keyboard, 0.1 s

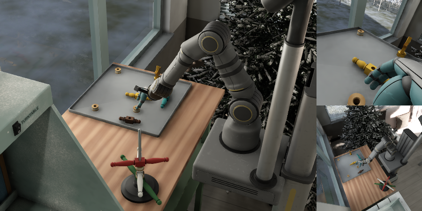R -57 1103 1480, -49 87 5, 10 0 100, 44, tips 12 11 105, 18 67 105, 3 68 105. Base. Camera 1149, 1 60 80, 100 -2 0

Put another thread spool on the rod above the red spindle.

-
